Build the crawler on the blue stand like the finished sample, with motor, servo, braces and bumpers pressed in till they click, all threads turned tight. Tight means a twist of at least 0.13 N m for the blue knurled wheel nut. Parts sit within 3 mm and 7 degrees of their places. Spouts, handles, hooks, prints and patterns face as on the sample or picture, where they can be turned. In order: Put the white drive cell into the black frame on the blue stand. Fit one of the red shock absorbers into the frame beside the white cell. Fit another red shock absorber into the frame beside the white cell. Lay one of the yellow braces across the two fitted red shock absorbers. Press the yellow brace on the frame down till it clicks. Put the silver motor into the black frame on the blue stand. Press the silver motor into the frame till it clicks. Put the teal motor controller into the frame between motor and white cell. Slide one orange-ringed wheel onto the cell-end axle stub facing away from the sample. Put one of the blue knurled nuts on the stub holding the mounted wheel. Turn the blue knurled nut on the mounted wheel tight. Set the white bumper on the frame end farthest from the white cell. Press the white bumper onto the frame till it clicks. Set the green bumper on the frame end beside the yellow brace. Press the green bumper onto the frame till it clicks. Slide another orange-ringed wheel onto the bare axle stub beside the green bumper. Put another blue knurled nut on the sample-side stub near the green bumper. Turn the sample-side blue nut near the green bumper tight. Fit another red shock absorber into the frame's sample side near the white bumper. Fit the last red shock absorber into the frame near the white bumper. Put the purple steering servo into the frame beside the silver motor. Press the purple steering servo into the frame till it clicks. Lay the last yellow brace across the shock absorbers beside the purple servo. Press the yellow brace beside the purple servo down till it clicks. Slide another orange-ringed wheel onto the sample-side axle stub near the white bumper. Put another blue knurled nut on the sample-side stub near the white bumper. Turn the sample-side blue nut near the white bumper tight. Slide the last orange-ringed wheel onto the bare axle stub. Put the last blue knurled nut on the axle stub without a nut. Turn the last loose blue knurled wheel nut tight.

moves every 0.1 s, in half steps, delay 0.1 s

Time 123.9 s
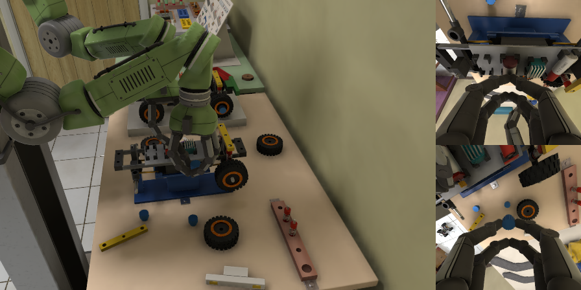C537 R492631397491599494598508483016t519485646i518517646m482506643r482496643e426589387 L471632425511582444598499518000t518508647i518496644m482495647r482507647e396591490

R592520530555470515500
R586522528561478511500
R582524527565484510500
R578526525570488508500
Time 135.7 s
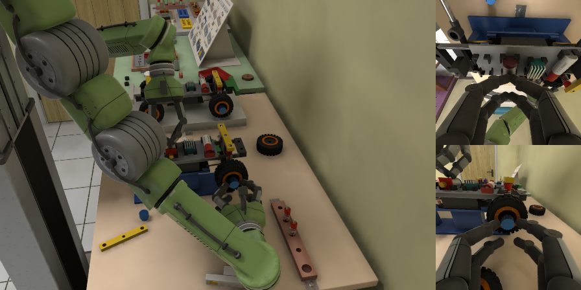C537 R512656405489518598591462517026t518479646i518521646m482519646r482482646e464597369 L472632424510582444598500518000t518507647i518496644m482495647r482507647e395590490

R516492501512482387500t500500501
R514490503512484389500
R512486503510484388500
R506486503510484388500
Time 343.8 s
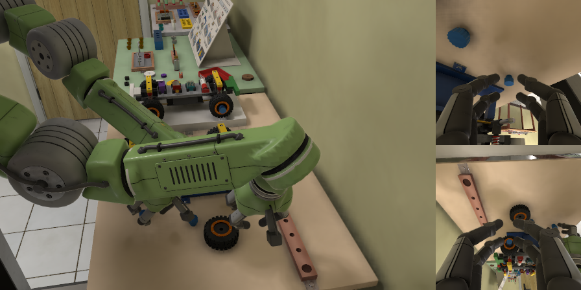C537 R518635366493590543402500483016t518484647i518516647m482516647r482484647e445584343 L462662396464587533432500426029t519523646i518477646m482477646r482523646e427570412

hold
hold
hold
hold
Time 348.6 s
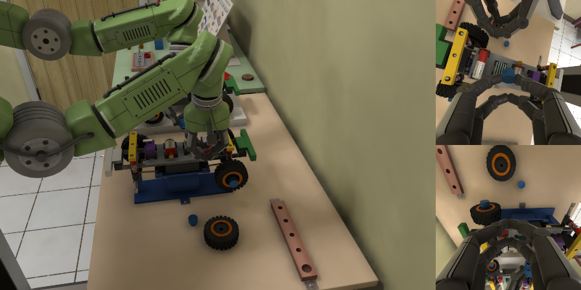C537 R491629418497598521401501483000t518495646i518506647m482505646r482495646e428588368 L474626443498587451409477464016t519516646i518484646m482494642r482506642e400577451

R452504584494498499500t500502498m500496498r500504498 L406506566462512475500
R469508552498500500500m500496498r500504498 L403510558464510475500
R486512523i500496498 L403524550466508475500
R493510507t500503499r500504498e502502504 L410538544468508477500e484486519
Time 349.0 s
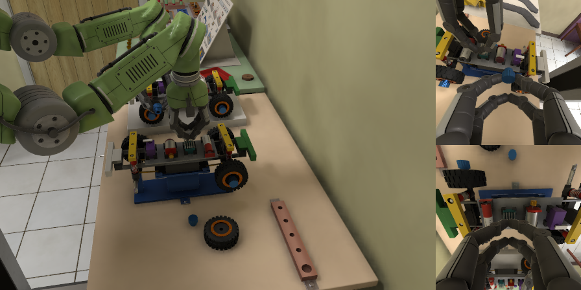C537 R482631434498599516402500482000t518494646i518506646m482506646r482494646e427587374 L455627457509569428404488476016t519516646i518484646m482494642r482506642e389578453

R498512500 L429562534472508481500e501494530
R500512500m500496498 L452580524477506484500e515508539
R498514498e500504500 L475592508485504489500e517532536
R498510498 L492588497491504491500
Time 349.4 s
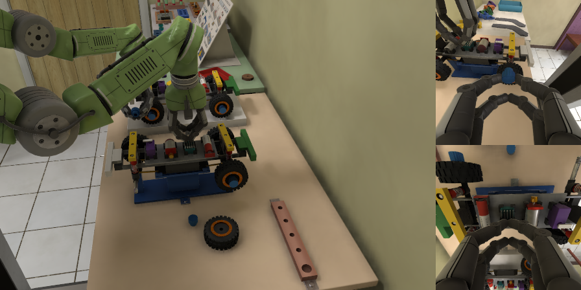C537 R482633435498599516402500482000t518494646i518506646m482506646r482494646e427588374 L442641463515551415402498481016t519516646i518484646m482494642r482506642e390580460

R498514496t500514493i500480489m500480489r500520489 L499572484496502496500
R498518496t500525485i500465476m500465476r500534476 L502552476500500498500
R496520496t500530479i500459467m500459467r500541467 L502528476
Ri500459468 L502512480
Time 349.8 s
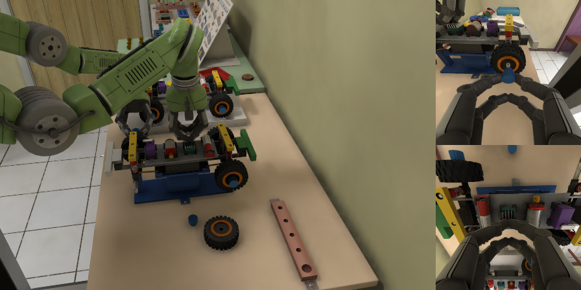C537 R482634435499599516402502482000t518496645i518505645m482505645r482495645e427587374 L442655459516547413402501483016t519516646i518484646m482494642r482506642e391587461

L501502488500500500500
Rt500528481i500459469m500460468 L501500494
Rt500529481m500459468r500541468
hold
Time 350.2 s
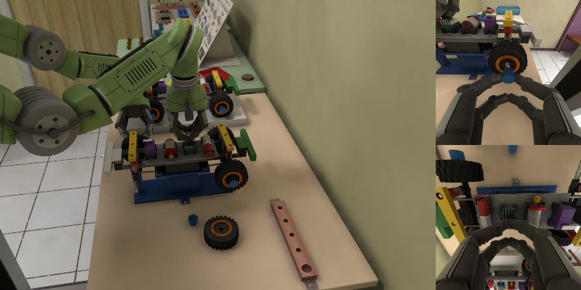C537 R482634435499599516402502482000t518496644i518505645m482505645r482496645e427587375 L443656458516547413402501483016t519516646i518484646m482494642r482506642e391588460

hold
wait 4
L502500496
hold
hold
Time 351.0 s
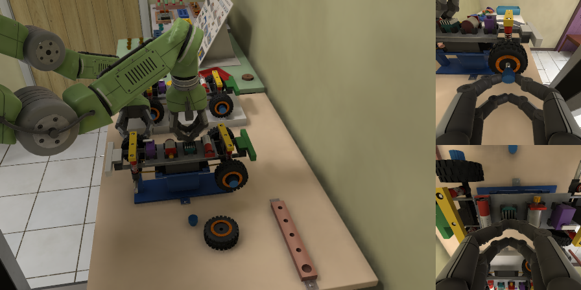C537 R482634435499599516402502482000t518496644i518505645m482505645r482496645e427587375 L443656458516547413402501483016t519516646i518484646m482494642r482506642e391588460

hold
L500498496
L503500494502500500500
L503502490
L503502488
L503500490
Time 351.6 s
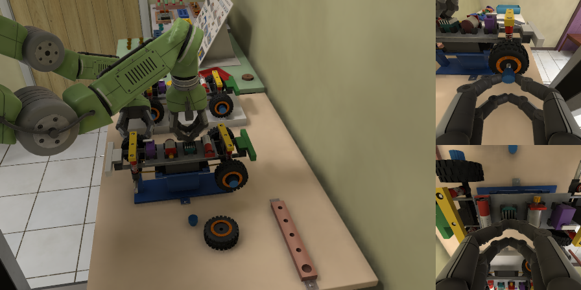C537 R482634435499599516402502482000t518496644i518505645m482505645r482496645e427587375 L443656456516548414402501483016t519516646i518484646m482494642r482506642e390588458

L503500492
L501500494
L501500492
hold
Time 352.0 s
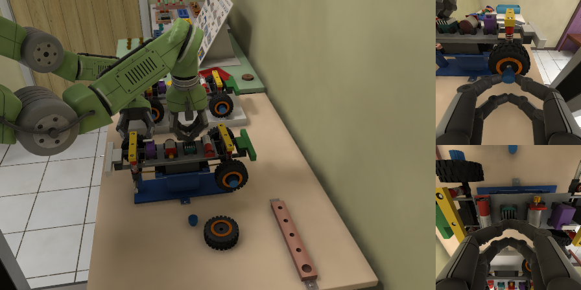C537 R482634435499599516402502482000t518496644i518505645m482505645r482496645e427587375 L444656455516548414402501483016t519516646i518484646m482494642r482506642e390588458

hold
hold
L501498494t500485494i500522490m500510495r500489495
L503500488498498498500i500521491m500510496r500490496
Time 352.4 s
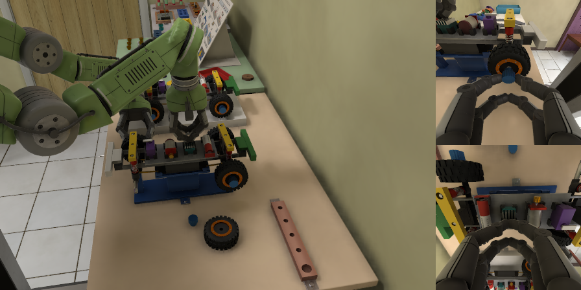C537 R482634435499599516402502482000t518496644i518505645m482505645r482496645e427587375 L444656454516548414402501483016t519516646i518484646m482494642r482506642e390588457

L501502490491490487500t500486494m500509496r500491496
L500502496486486473500i500519492
L504500496499496446500m500508496
L510496497519510421500t500487495
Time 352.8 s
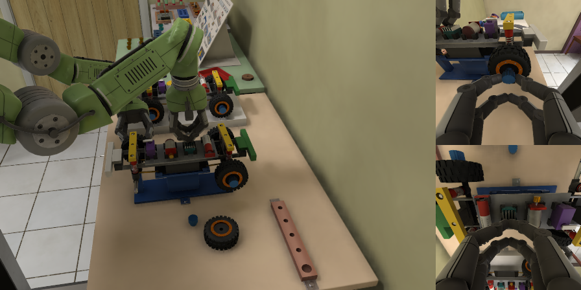C537 R482634435499599516402502482000t518496644i518505645m482505645r482496645e427587375 L444656453527540412404514477016t519516646i518484646m482494642r482506642e387591456

L512492499534518405500
L510490499541520399500
L506488499543520403500
L504488498541516417500t500489496i500514495m500506497r500494497
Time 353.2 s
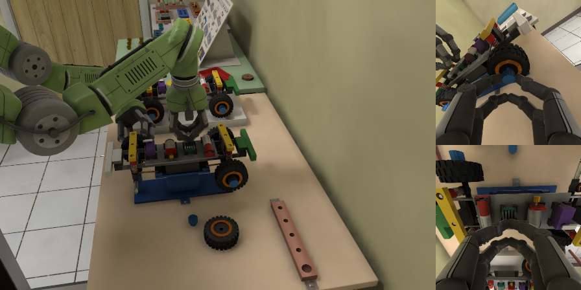C537 R482634435499599516402501482000t518496644i518505645m482505645r482496645e427587375 L447654454543537417434575499016t519516646i518484645m482494642r482506642e382595449

L500494498524508454500t500496499i500505499m500502499r500498499
L498498500503502494500t500500499i500499500m500499500r500501500
L496504500483496531500t499501499i500499500m500499500r500501500
L496508498473490556500t500502499i500498500m500498500r500502500
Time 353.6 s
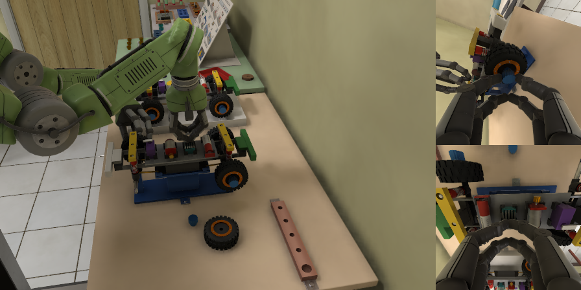C537 R482634435499599516402502482000t518496644i518505645m482505645r482496645e427587375 L448653454547535419453588511019t519518647i518483646m482493643r482507643e381596448

L494510497465484577500t500502500i500498500m500498500r500502500
L492510497462482591500t500502500i500498500m500498500r500502500
L492508497464480595500t500501500m500497500r500503500
L490504497467480598500m500493502r500508502e526480528
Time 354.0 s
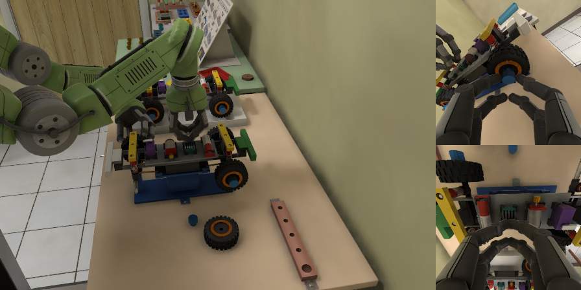C537 R482634435499599516402502482000t518496644i518505645m482505645r482496645e427587375 L446655454535538415413546485024t519520646i518480646m482491643r482509643e386592454

L488500497471480598500m500491503r500509503e524482526
Re497504494 L488498497475480596500t500501501i500501501m500496504r500504504e526474528
L488498497480480587500i500503501
L490496497486484573500m500502501r500498501
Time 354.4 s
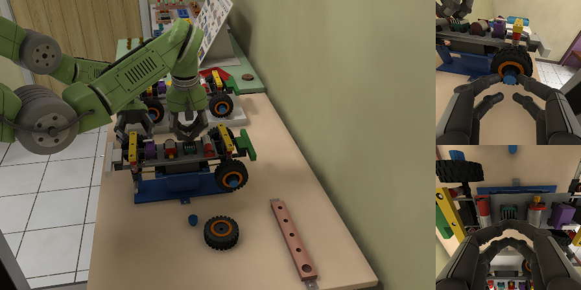C537 R482634435499599516402501482000t518496644i518505645m482505645r482496645e427587374 L443656453519540410411468467025t519522647i518480646m482484646r482516647e391587460

L494496497492490549500i500505500m500502500r500498500
L498496498496494528500t500497499i500502499m500503499r500497499
L500498498500498504500t500492498i500508497m500509497r500491497
L502500498504504482500t500487496i500514494m500515494r500484494
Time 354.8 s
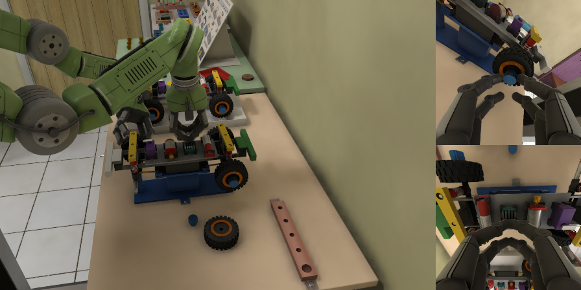C537 R482634435499599516402501482000t518496644i518505645m482505645r482496645e427587374 L442655453514540410423447464020t519520647i518484646m482487646r482513646e393584462

L504502500508510453500t500485495i500519492m500518492r500482492
L508504501514514431500m500513494
L510504501519518417500t499486494i500519492m500512494r500488494
L512502501522520408500
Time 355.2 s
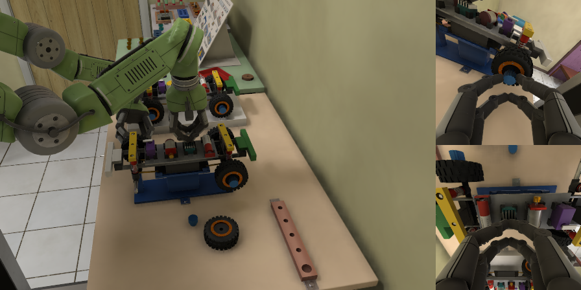C537 R482634435499599516402502482000t518496644i518505645m482505645r482496645e427587375 L443656453522540411407481469017t519518647i518485646m482494643r482505643e389588458

L512498501526520406500
L510496501530520406500e471528467
Re498512496 L508494501536520407500e471530465
L508492501538518409500
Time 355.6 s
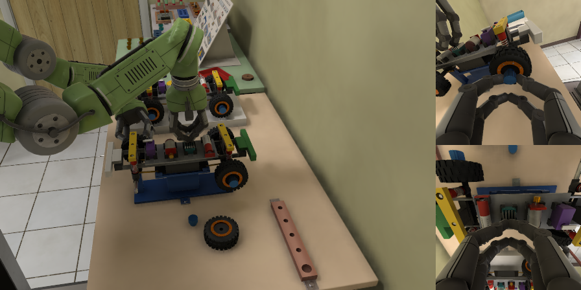C537 R482634435499599516402502482000t518496644i518505645m482505645r482496645e427588375 L446655454536538415415551486016t518518646i518486645m482494643r482505643e384594452

L504490498538516415500
L502492498536514429500t500489496i500513495m500509496r500491496
L500498498521508462500t500496499i500505499m500503499r500497499
L498502498502502498500t500501500i500500501m500499500r500501500
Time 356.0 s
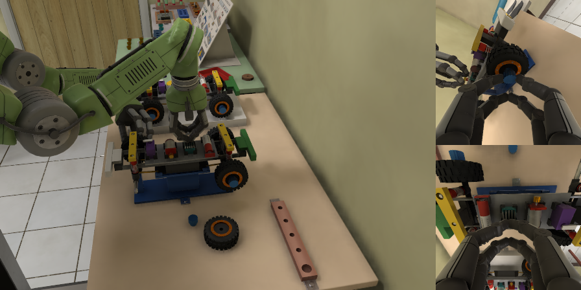C537 R482634435499599516402502482000t518496644i518505645m482505645r482496645e427588375 L448653454549535420455589512017t519518646i518485645m482494643r482506644e380597446

L498508498483496533500i500499500m500499500r500501500
L496510496473490558500t500502500i500499500m500498500r500502500
L494510495465486577500t500503500i500499500m500498500r500502500
L492510495462482589500i500499500m500498500r500502500
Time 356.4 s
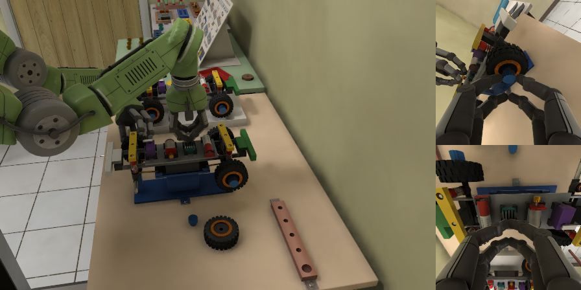C537 R482634435499599516402502482000t518496644i518505645m482505645r482496645e427588375 L447654454542537417432573498021t519520647i518482646m482492644r482508644e383595450

L490508497464480595500m500498500r500502500
L488504497468480596500t500499500
L488502497471480598500i500499500m500493501r500507501
L488498497475480596500t500497500i500501501m500496503r500505503
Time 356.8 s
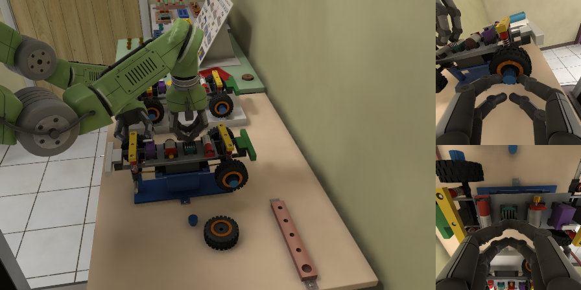C537 R482634435499599516402502482000t518496644i518505645m482505645r482496645e427588375 L444656453526539412404500472023t519521647i518482646m482489644r482510644e388590457

L490496497483482585500t500495500i500503501
L492496497488486571500t500499500
L494496497492490549500t500498500i500501500m500501500r500499500
L498496500496494528500t500494498i500507497m500507497r500492497
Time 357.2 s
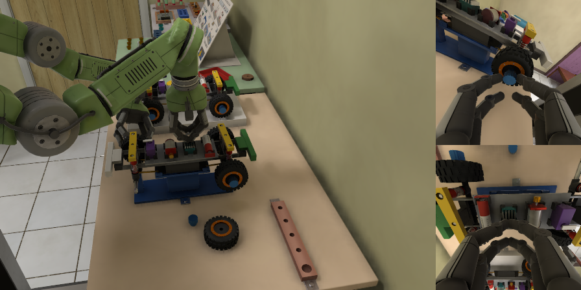C537 R482634435499599516402502482000t518496644i518505645m482505645r482496645e427588375 L442655453515541410419452465021t519520647i518483647m482486647r482515647e393584462

L500498498500498504500t500488495i500514493m500514493r500485493
L502500500504504482500t500485494i500518492m500517492r500482492
L506502501508510453500r500487494
L510504501512514429500t500486495i500519492m500511495r500489495
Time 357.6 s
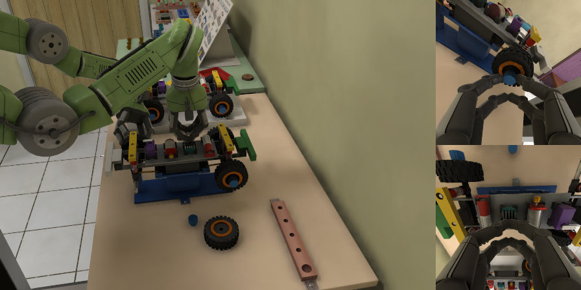C537 R482634435499599516402502482000t518496644i518505645m482505645r482496645e427588375 L442655453515541410418455466017t518518646i518485646m482494643r482506643e392585461

L512502501517518415500
L512500501524518410500
L512498501528518406500i500517493
L510496501530520406500
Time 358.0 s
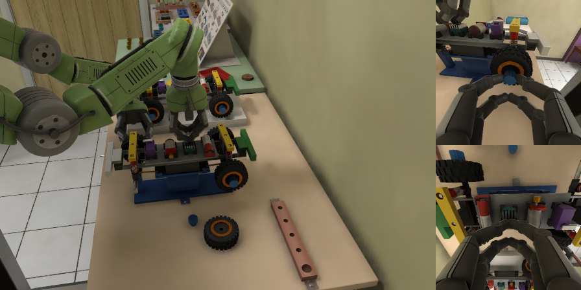C537 R482634435499599516402502482000t518496644i518505645m482505645r482496645e427588375 L445656453529539413405517476016t519518647i518486645m482494643r482506643e387591455

L508494501534520407500
L506492501538520409500
L504490500540518415500
L502492498536514429500
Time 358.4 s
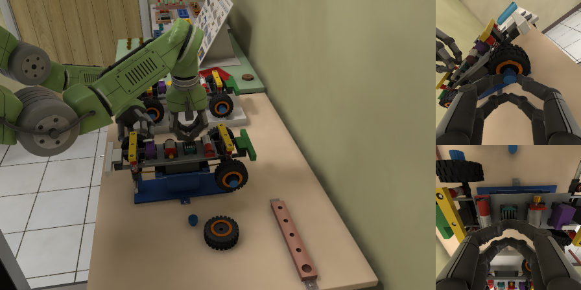C537 R482634435499599516402502482000t518496644i518505645m482505645r482496645e427588375 L447654454543537418436577500016t519518647i518486645m482494643r482506643e382595449

L500496498524508456500
hold
hold
hold
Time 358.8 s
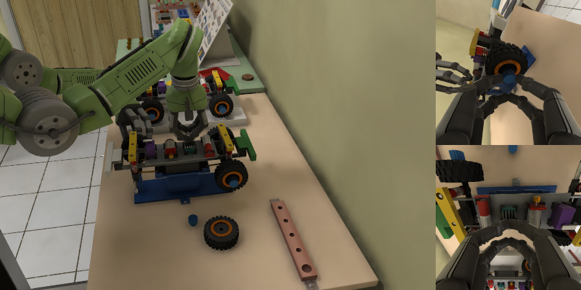C537 R482634435499599516402502482000t518496644i518505645m482505645r482496645e427588375 L448653454549535420459590514016t519518647i518485645m482494643r482506643e380596446

L498504500497500508500t500493498i500509498m500506498r500494498
L496504500493500515500t500501500i500501500m500501500r500499500
L496508500483496537500i500499500m500499500r500501500
Re496504496 L496510498473490558500t500502500i500499500m500498500r500502500e513498517
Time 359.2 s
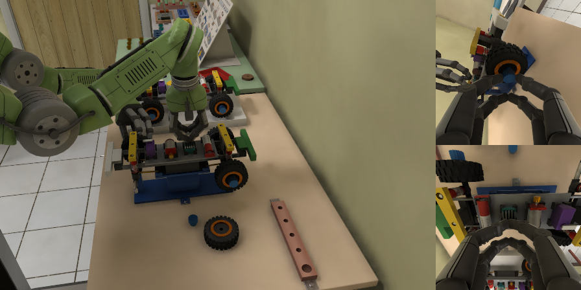C537 R482634435499599516402502482000t518496644i518505645m482505645r482496645e427588375 L447653455547535419452587510019t519519647i518484646m482493644r482506644e381595448

L494510495467486577500t500502500i500499500
L492510495462482591500t500503500i500499500m500497500r500503500
L490508497464480595500i500498500
L488504497468480596500t500500499
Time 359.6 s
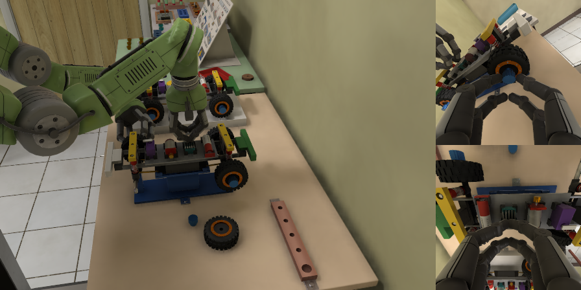C537 R482634435499599516402502482000t518496644i518505645m482505645r482496645e427588375 L446655454535538414412545484023t519521647i518482646m482491643r482509644e386593454

L488502497471480598500t500499500m500493501r500507501
L488498497475480596500t499496500i500501501m500496503r500504503
L490496497483482585500t499495500i500503501
L492496497488484571500t499494500
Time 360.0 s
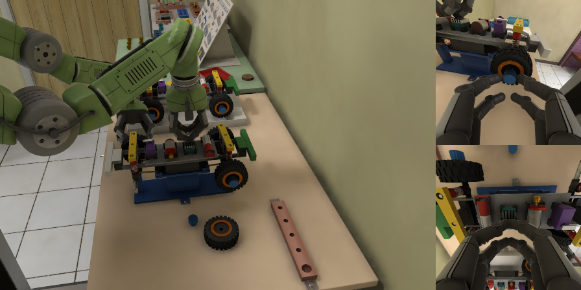C537 R482634435499599516402502482000t518496644i518505645m482505645r482496645e427588375 L443656453520540411409474468023t519520647i518481646m482486645r482514646e391586460

Re496504496 L494496497492488549500t500498499i500502500m500499500r500501500e513488511
L498496500496494528500t500495498i500505498m500505498r500495498
L502498500500500504500t501490496i500513495m500512495r500487495
L502502500504504480500t500485494i500519492m500518492r500481492
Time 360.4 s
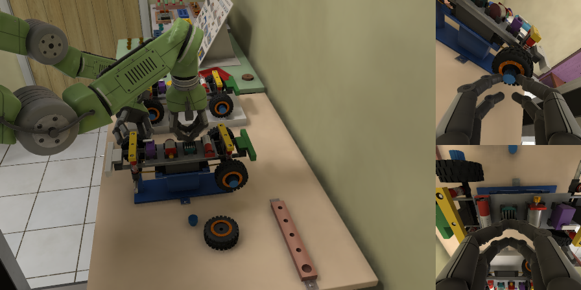C537 R482634435499599516402502482000t518496644i518505645m482505645r482496645e427587375 L442655453513541410423447465019t518519647i518484646m482489645r482510645e393584462

L506502501508510453500r500485493
L508504501512514431500t500484494i500518492m500511495r500489495
L510502501517518415500
L512500501524520410500
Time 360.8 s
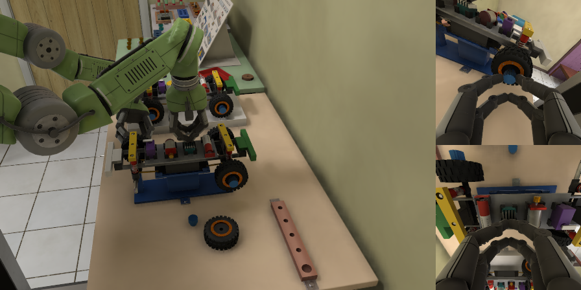C537 R482634435499599516402502482000t518496644i518505645m482505645r482496645e427587375 L443656453522540411407482469017t518517646i518485646m482494643r482505643e389589458

L512498501528520408500
L510496501530520406500
L508492501534520407500
L508490501538518409500
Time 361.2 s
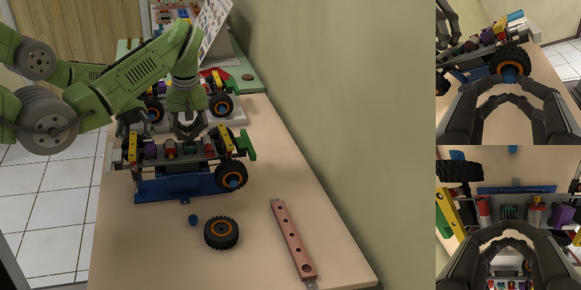C537 R482634435499599516402501482000t518496644i518505645m482505645r482496645e427587375 L446655454536538415415550487016t519517647i518485645m482494643r482505643e384594452

L504490500538516415500
L502492500534514429500t500488495i500513495m500508496r500492496
L500496498521508462500t500496499i500504499m500503499r500497499
L498500498502502498500t500501500i500500501m500499500r500501500
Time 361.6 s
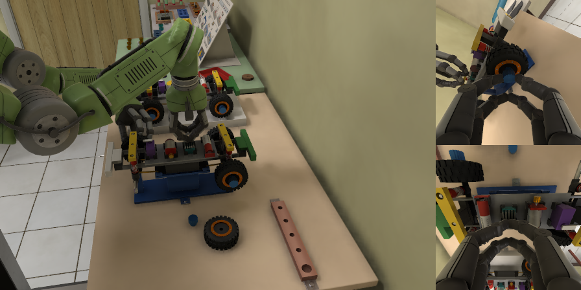C537 R482634435499599516402501482000t518496644i518505645m482505645r482496645e427587375 L448653455548535420455588512016t519517647i518485645m482494643r482505643e380596447

L498506496483496533500t500502500i500499500m500499500r500501500
L496510496473490556500t500502500i500499500m500498500r500502500
L494510495465486575500t500503500i500499500m500498500r500502500
L492510495462482589500t500503500i500498500m500497500r500503500e523486530
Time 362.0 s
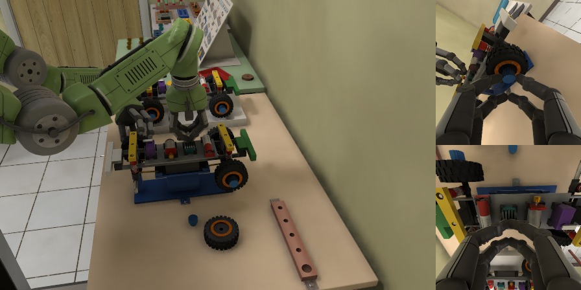C537 R482634435499599516402502482000t518496644i518505645m482505645r482496645e427587375 L447654454542537417432573498022t519520647i518482646m482492643r482507644e383594451

L490508497464480595500t500502500e524486526
L490504499467480598500m500498500r500502500
L488502497471480598500t500499500m500493502r500508502
L488498497475480596500t499495499i500501501m500496503r500504503
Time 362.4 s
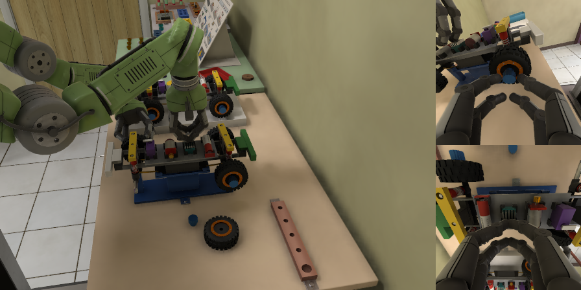C537 R482634435499599516402501482000t518496644i518505645m482505645r482496645e427587374 L444656454528539412404510474025t519522647i518480646m482489643r482510644e388590457

L488496497483482585500t499493500i500503501
L492494497488484571500m500500502
L496496498492490549500t500500499i500505500
L498496500496494528500t500495497i500505498m500504498r500495498
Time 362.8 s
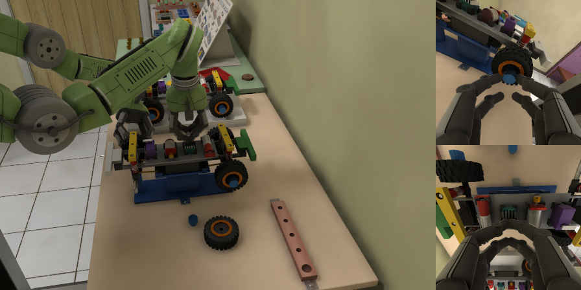C537 R482634435499599516402502482000t518496644i518505645m482505645r482496645e427587374 L442655453515541410419452465020t518519648i518482647m482485647r482514647e393585461

L502498500500498504500t501489495i500512495m500512495r500488495
L502502498504504482500t500483494i500518492m500518492r500481492
L506502501508510453500m500515493r500485493
L508504501512514429500
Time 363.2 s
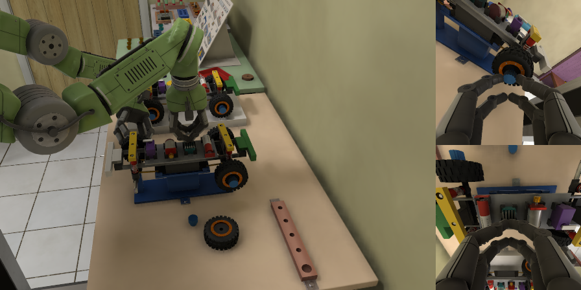C537 R482634435499599516402502482000t518496644i518505645m482505645r482496645e427587374 L442655453515541410418455466017t518518646i518484646m482494643r482505643e392586461

L512502501517518415500i500518492m500510495
L512500501524520410500
L512498501528520408500
Re496504496 L512496501530518406500e471530467
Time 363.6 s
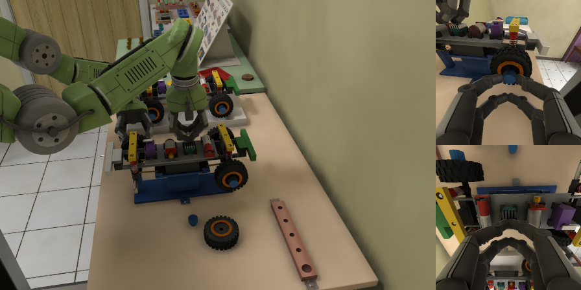C537 R482634435499599516402501482000t518496644i518505645m482505645r482496645e427587374 L445656454528540413404517476016t518517647i518485645m482494643r482505643e387591455

Re496512496 L510494501534518407500e484518480
L506492501538520409500i500516494
L504490500540518415500
L502490498536514429500t500489496i500512496m500508497r500492497
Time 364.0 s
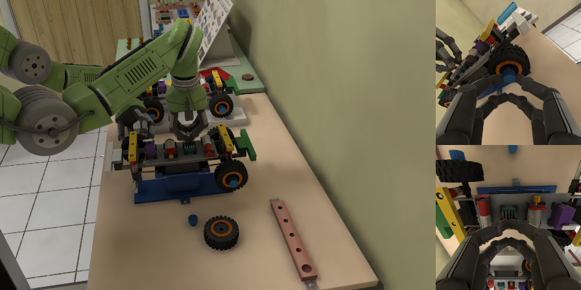C537 R482634435499599516402502482000t518496644i518505645m482505645r482496645e427587375 L447654454543537418435576500016t519517647i518485645m482494643r482505643e382594449

L500496498519508462500t500496499i500505499m500503499r500497499
L498502498500502498500t500501500i500499500m500499500r500501500
L498508498485496533500t500501500m500499500r500501500
L496510496473490558500t500502500i500499500m500498500r500502500
